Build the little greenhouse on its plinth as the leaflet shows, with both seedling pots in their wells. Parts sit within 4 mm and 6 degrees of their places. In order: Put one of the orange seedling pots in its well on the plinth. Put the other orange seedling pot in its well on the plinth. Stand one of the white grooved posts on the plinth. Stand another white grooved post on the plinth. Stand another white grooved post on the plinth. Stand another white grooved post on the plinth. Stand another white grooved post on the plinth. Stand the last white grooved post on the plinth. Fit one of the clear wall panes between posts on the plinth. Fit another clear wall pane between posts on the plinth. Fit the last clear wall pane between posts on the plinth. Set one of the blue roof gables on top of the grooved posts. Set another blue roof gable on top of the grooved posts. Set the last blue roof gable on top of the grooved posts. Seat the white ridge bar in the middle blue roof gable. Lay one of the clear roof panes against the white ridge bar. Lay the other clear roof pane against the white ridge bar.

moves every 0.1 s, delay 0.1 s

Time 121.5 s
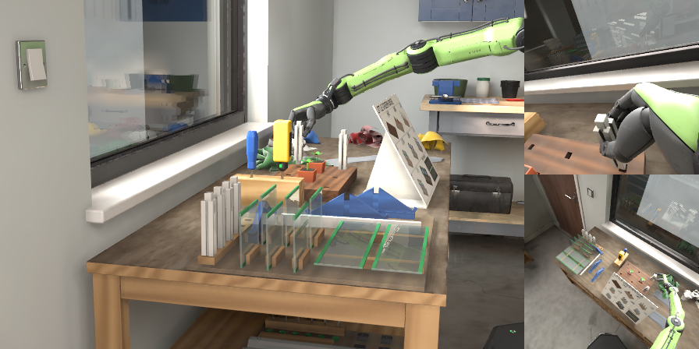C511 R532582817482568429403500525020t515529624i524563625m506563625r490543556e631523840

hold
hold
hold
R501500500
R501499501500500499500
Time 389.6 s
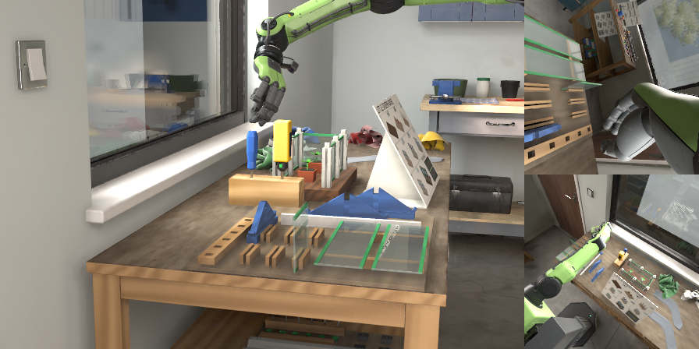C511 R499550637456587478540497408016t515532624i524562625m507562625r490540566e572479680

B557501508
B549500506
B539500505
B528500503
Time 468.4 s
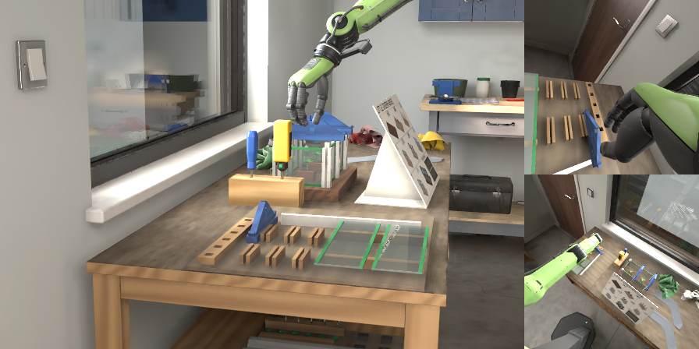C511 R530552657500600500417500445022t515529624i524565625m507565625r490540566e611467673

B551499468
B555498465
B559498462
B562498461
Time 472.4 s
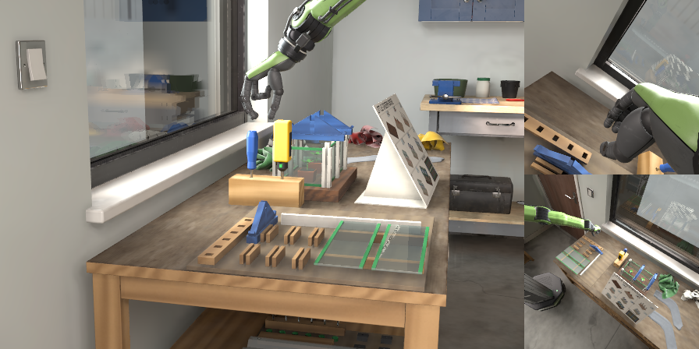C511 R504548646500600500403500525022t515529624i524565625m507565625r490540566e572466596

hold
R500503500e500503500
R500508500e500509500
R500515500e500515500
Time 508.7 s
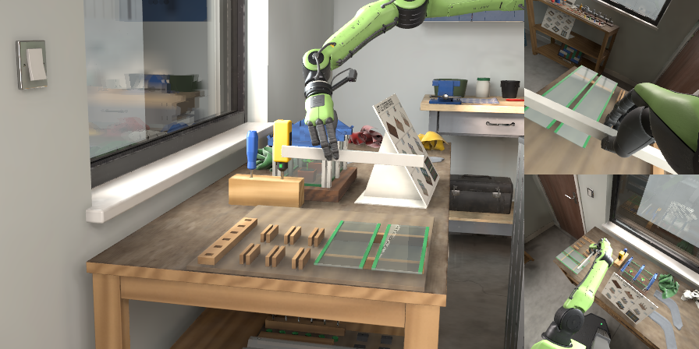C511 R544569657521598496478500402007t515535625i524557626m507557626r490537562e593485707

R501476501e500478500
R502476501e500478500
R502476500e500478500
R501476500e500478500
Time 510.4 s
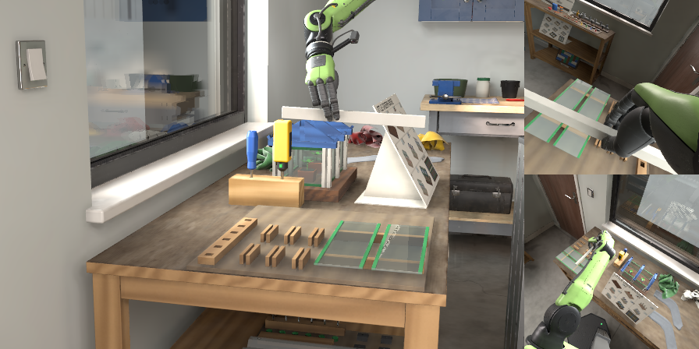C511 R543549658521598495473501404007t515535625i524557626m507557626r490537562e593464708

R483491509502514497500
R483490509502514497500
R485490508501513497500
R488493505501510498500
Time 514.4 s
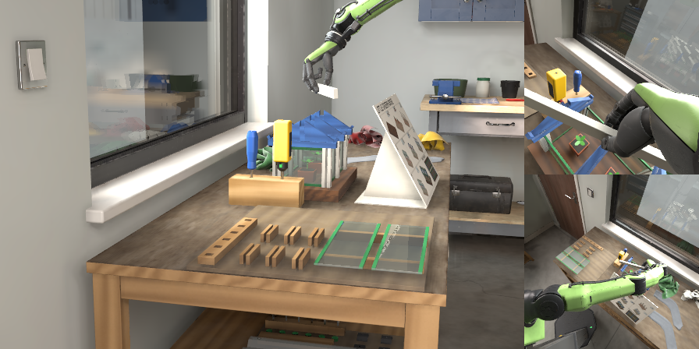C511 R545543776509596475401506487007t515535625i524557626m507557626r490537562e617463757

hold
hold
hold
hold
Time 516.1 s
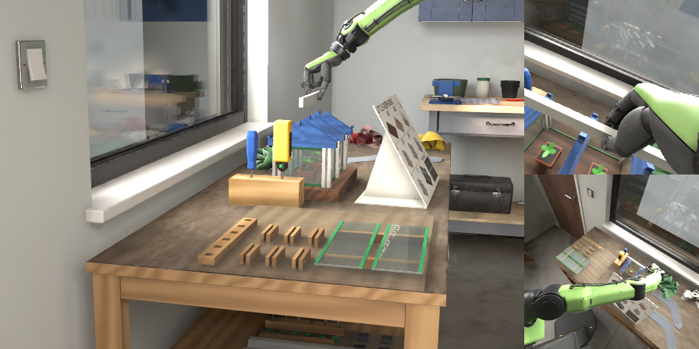C511 R542550788493597476403499526007t515535625i524557626m507557626r490537562e621468760

R500508500e500509500
R500515500e500515500
R500518500e500518500
R500514500e500514500
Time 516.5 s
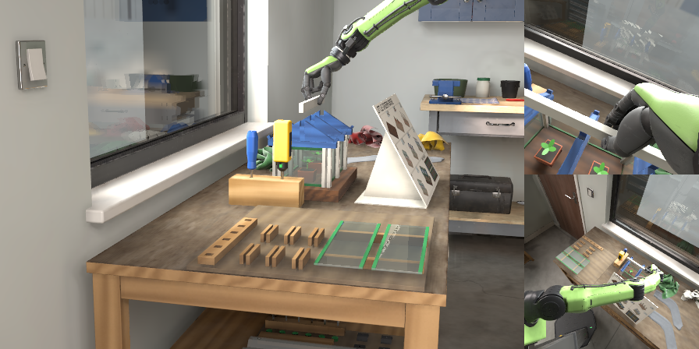C511 R543556788493597476403499526007t515535625i524557626m507557626r490537562e621473760

hold
hold
hold
hold
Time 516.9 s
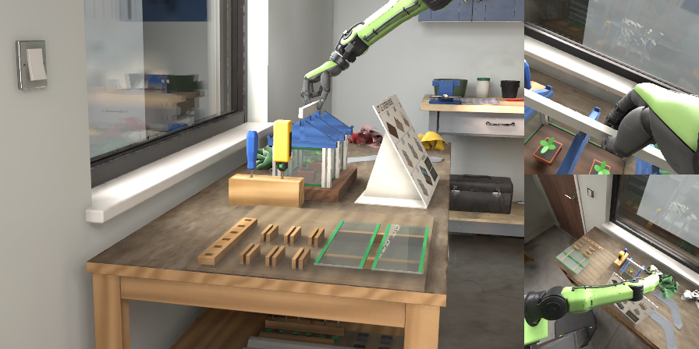C511 R542557788493597476403499526007t515535625i524557626m507557626r490537562e621475760

hold
R500502500501500500500
R501503501
R502502500
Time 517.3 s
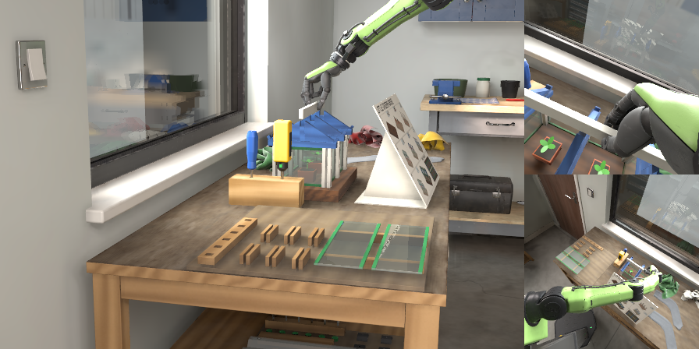C511 R543558789493597477403499526007t515535625i524557626m507557626r490537562e621475760

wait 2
R500500500
hold
R500503500e500504500
R500506500e500507500
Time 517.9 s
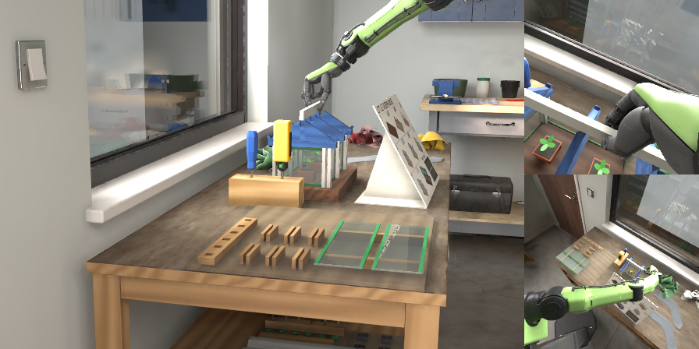C511 R543558788493597477403499526007t515535625i524557626m507557626r490537562e622476760

R500506500e500507500
hold
hold
hold
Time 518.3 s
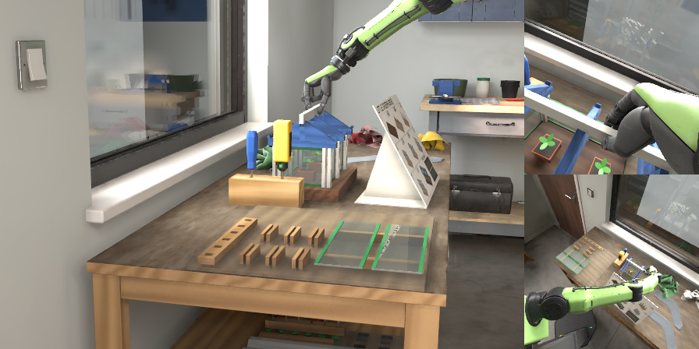C511 R543560789493597477403499526007t515535625i524557626m507557626r490537562e622477760

hold
hold
R500501500
R500504500e500505500
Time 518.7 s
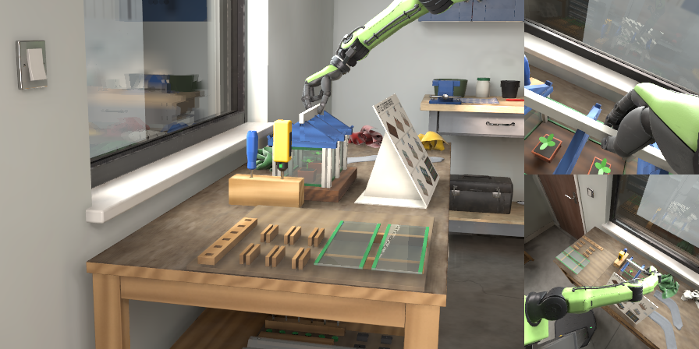C511 R543560789493597477403499526007t515535625i524557626m507557626r490537562e622477760

R500508500e500509500
R500508500e500508500
hold
hold
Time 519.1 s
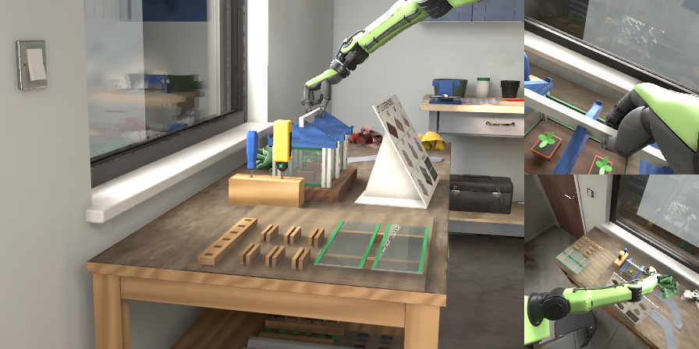C511 R543563789493597477403499526007t515535625i524557626m507557625r490537562e621480760

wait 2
Rt501510497i499495498m500495498r500499501
Rt500502500i500499500m500499500r500500501
Rt500499500i500501500m500501500r500501500
Rt500498500i500503500m500503500r500501499
Rt500497500i500504500m500504500
Rt500495500i500506500m500505500r500500501
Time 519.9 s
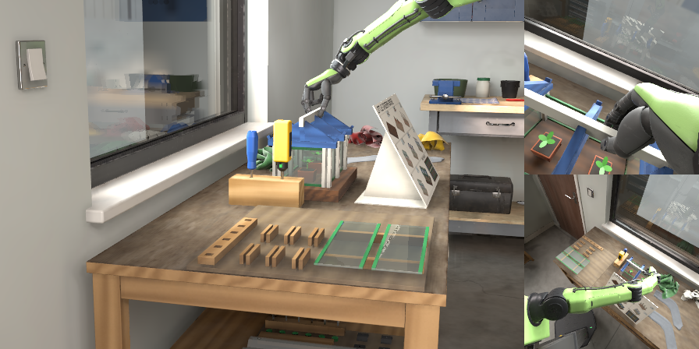C511 R543563789493597477403499526012t515533625i524560626m507560626r490538562e622480760

Rt500497500i500504500m499504500r500501503
Rr500502503
Rr500502503
hold
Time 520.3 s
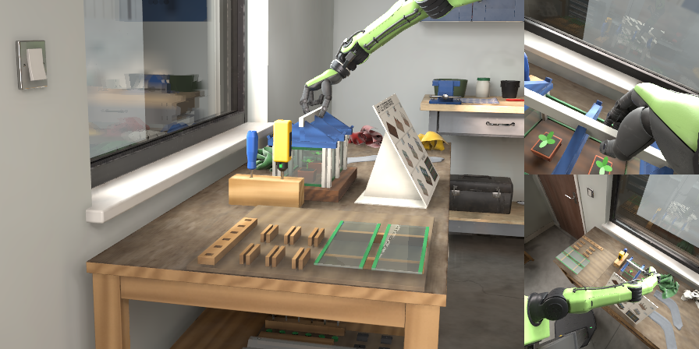C511 R543563788493597477403499526020t515530625i524564626m507564626r490539564e622480760

Ri500499500
hold
hold
R500498500
R500492500e500492500
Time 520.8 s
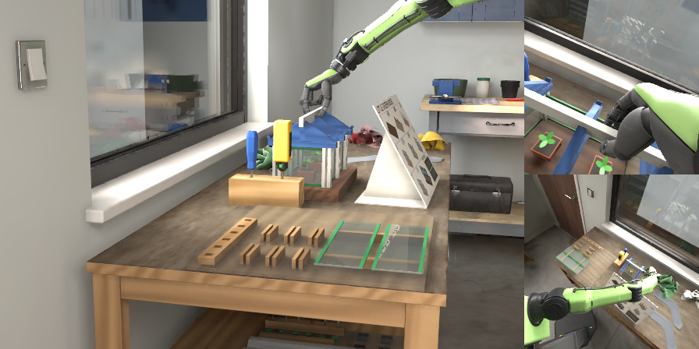C511 R543563789493597477403499526019t515529625i524563626m506564626r490540566e621480760

R500484500e500484500
R501479499e500479500
R501479499e501479500
R501485499e501484500
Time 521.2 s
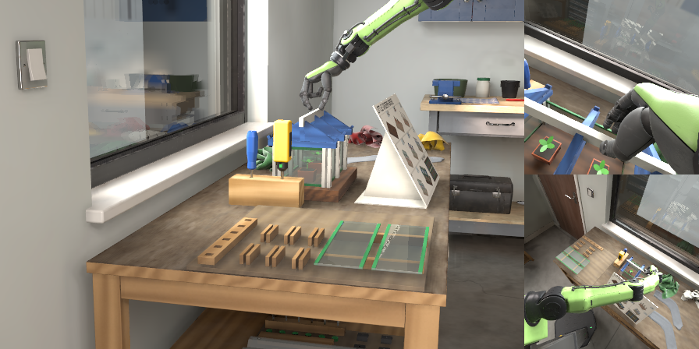C511 R543555789493597477403499526019t515529625i524563626m506564626r490540566e621472760

Re501493500
R500499500
hold
hold
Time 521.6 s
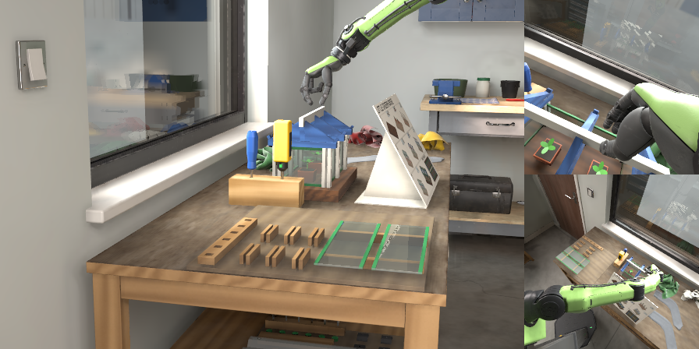C511 R543553789493597477403499526019t515529625i524563626m506564626r490540566e622471760

hold
R500498490496499499500t500497499i500504499m500503499
R499496480492497497500t500488499i500512499m500512499
R499494472489496495500t500480500i500520500m500519500
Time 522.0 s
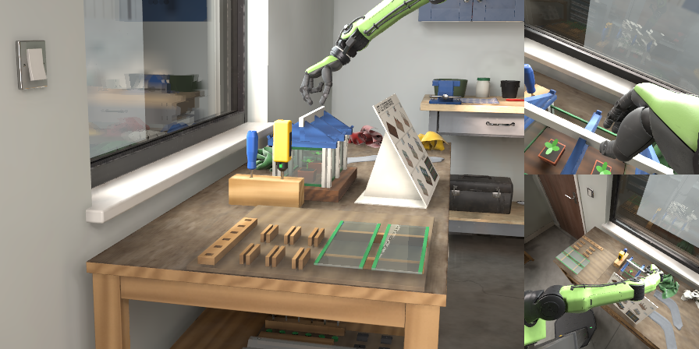C511 R543553784495596471403502524027t515526624i524567625m506568625r490540566e621470759

R500493468487496494500t500475500i500525500m500525500
R502492468487496493500t500474500i500526500m500526500
R503491471488496493500t500483500i500519500m500519500
R504493478491497495500t500488500m500511500
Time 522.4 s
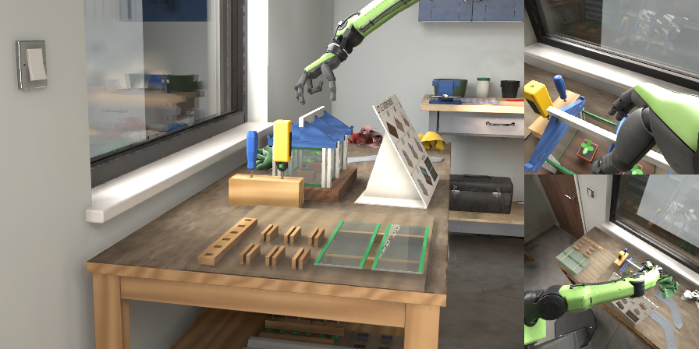C511 R544549771507589455403515516088t515496625i524599626m507599625r490540566e618467758

R503495486494498497500
R502497493
hold
R501500499500500500500
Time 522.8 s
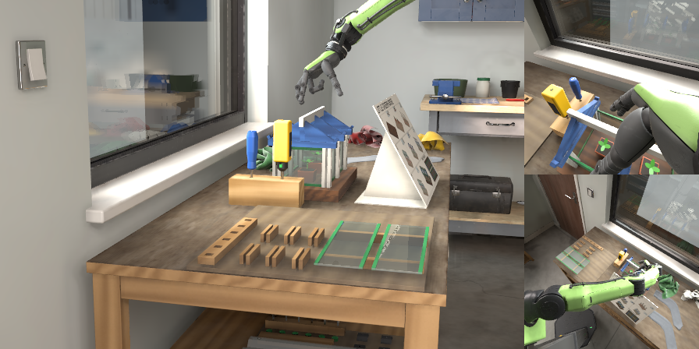C511 R545548767510586450403519514096t515491624i524602626m507602626r490540566e618466758

R500500500
B500500501
B500500511
B500500528
R499500498 B500500545
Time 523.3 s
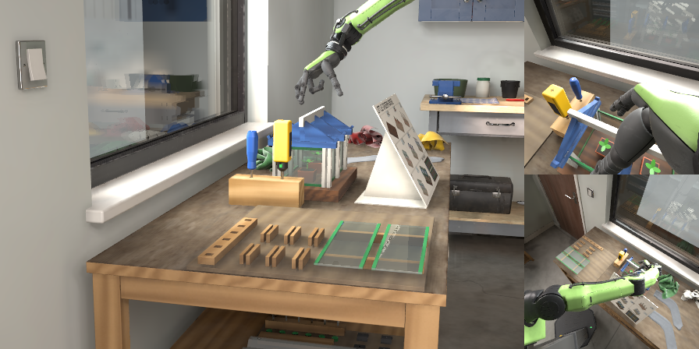C511 R543548764511586450402519512096t515491624i524602626m507602626r490540566e615466754

R498500496 B500500556
R498499496500499499500 B500500559
B500500553
R501500501 B500500538
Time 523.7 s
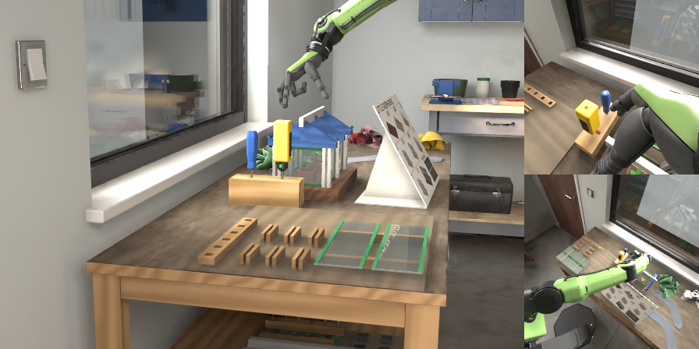C511 R529548734520586453402520495096t515491624i524602626m507602626r490540566e601467737

R502500503 B500500520
B506500509
R501500503 B520500510
R499500500 B535500517
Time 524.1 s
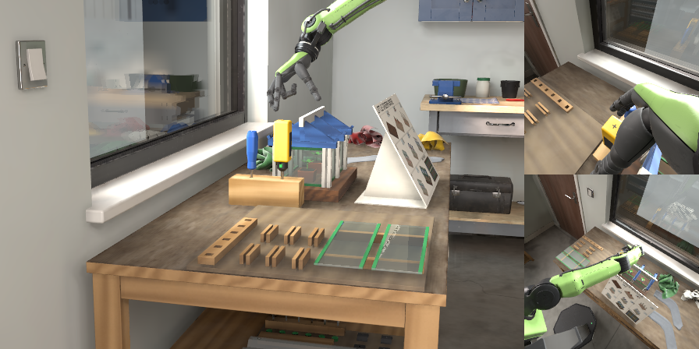C511 R526548724522586454403520489096t515491624i524602626m507602626r490540566e598467732

B544501523
R496501491501500500500 B543501524
B532501518
R504498504 B515500508
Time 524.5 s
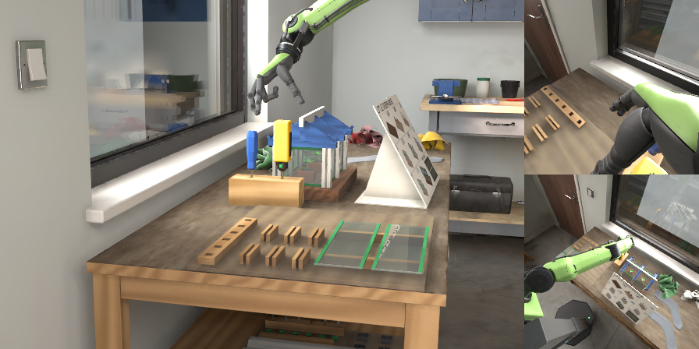C511 R510548695526586456404520483096t515491624i524602626m507602626r490540566e582467708

hold
hold
hold
hold
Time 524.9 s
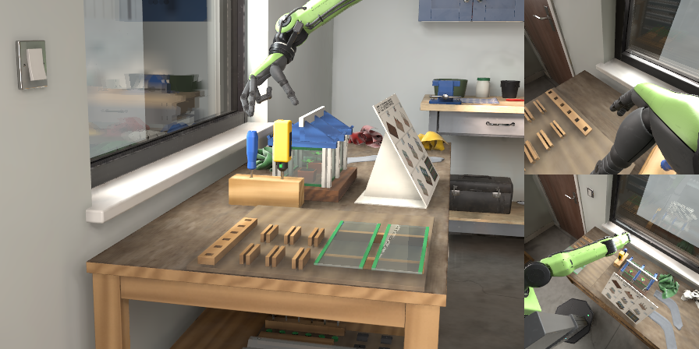C511 R511548695525586455403519482096t515491624i524602626m507602626r490540566e582467708

hold
hold
hold
hold
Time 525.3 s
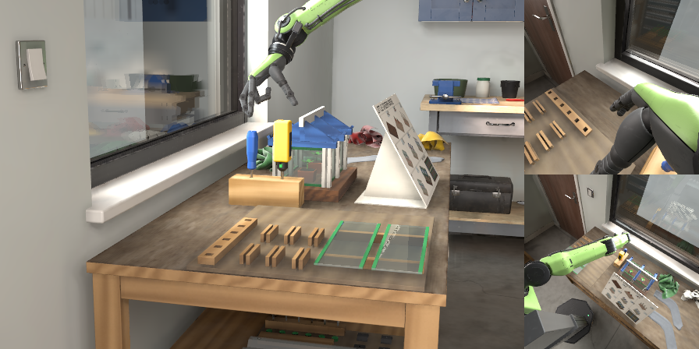C511 R509548693526586456404520482096t515491624i524602626m507602626r490540566e582467707

hold
R501511492499502502500
R504523486499504504500
R508531480498505505500
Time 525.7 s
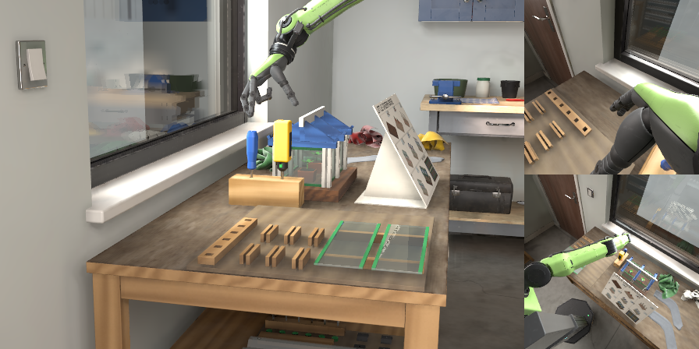C511 R510551692523586454403517484096t515491624i524602626m507602626r490540566e583469709

R511533476498506506500
R512532471498506506500
R513529467498507506500
R515526463498507505500
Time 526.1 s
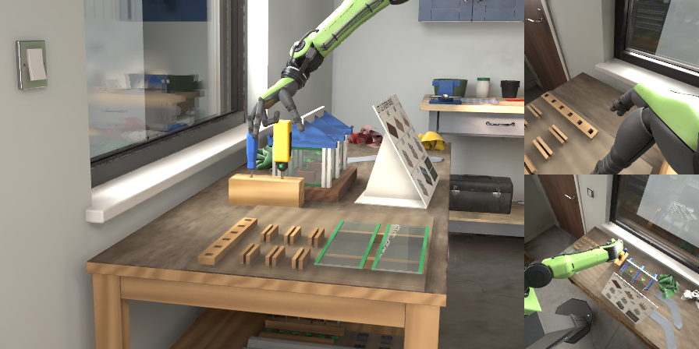C511 R514565681512586450401509492096t515491624i524602626m507602626r490540566e588476713

R517522461499507504500
R518517461499506504500
R519513460499506504500
R520508458499506503500
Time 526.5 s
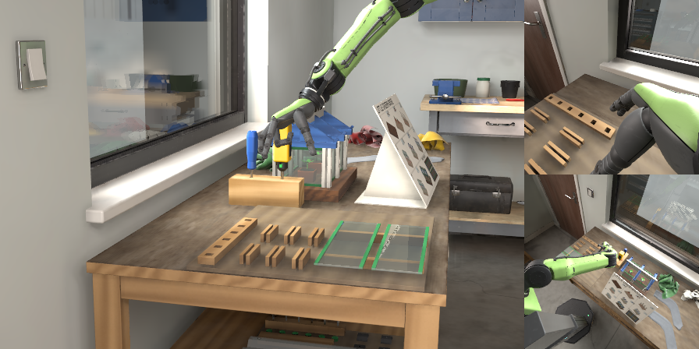C511 R521574664502585448400503501096t515491624i524602626m507602626r490540566e593485714

R521504456498506503500
R522500456498506502500
R524496458499506502500
R525491459499506501500
